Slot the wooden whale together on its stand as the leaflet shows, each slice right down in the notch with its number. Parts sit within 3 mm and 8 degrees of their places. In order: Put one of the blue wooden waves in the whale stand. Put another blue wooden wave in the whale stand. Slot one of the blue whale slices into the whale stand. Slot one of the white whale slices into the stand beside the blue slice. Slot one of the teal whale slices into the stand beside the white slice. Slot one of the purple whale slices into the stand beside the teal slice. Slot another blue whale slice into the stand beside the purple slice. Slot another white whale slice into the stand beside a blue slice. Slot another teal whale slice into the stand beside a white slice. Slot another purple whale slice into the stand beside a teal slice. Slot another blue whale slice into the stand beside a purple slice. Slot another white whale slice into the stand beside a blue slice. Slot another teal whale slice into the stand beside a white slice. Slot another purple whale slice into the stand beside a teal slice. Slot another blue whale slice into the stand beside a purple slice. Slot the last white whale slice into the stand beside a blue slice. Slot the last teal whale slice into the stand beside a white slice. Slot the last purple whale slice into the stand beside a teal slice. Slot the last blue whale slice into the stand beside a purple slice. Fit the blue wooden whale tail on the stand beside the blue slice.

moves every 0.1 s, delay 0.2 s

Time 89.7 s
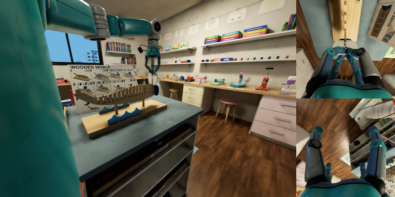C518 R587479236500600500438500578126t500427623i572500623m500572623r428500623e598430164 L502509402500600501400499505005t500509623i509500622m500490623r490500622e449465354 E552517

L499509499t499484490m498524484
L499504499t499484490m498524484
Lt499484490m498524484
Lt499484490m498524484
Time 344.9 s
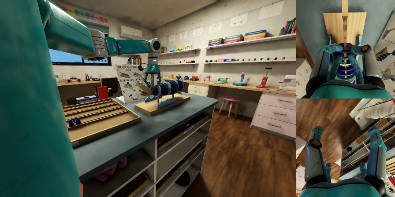C518 R587479236500600500438500578126t500427623i572500623m500572623r428500623e599430164 L503528398500600502400500506023t500519622i519500623m500482622r483500622e445481355 E552517

Lt500500501i500500501m500495502r496500502
L500498500r495500502
L500497500
L500489500m500495502
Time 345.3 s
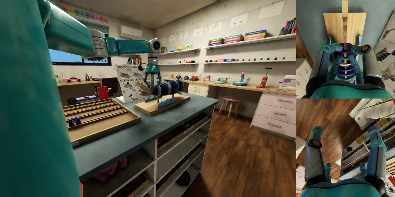C518 R587479236500600500438500578126t500427623i572500623m500572623r428500623e599430164 L503528398500600502400500506024t500519623i520500623m500482622r482500623e444481355 E552517

L499478500m500495502
L492469495500508500500m500498501
L482464488500519500500m500502500r501500500
L467473478499527500500m500503499r502500499
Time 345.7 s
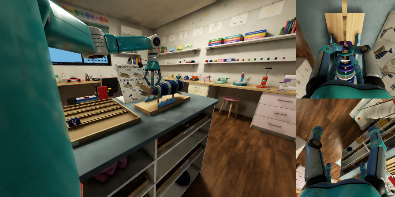C518 R587479236500600500438500578126t500427623i572500623m500572623r428500623e598430164 L501520398500600502401500510028t500519623i520500624m500478624r479500624e443478355 E552517

L453488470499532501500
L446499465500534501500
L446504464500534500500
L448512465499534501500
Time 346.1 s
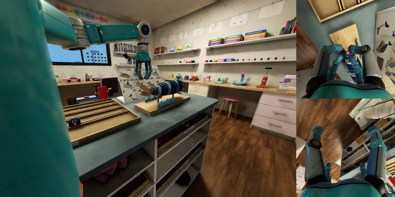C518 R587479236500600500438500578126t500427623i572500623m500572623r428500623e598430164 L484514386500600502415499553026t500519623i519500624m500480623r480500623e422470350 E552517

L450522467499535501500
L452529468499535501500
L453531469499534500500
L454532469499534500500e488465469
